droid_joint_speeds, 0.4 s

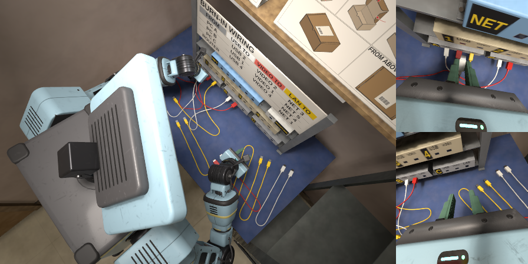R joints 24 33 -34 130 1 -83 45, 454 -202 144, 76 -1 -65, 1 -100 2, 33. L joints 50 23 -35 96 24 -89 34, 578 206 138, 51 0 -86, 0 -100 0, 15. Torso joints 501. Base. Camera 168 -220 1166, 19 21 -96, 76 -65 0

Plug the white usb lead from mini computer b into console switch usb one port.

[0.00, 0.00, 0.00, 0.00, 0.00, 0.00, 0.00, 0.70, 0.00, 0.01, 0.01, -0.02, 0.01, 0.02, -0.02, 1.00, 0.000, 0.000, 0.000, 0.000]
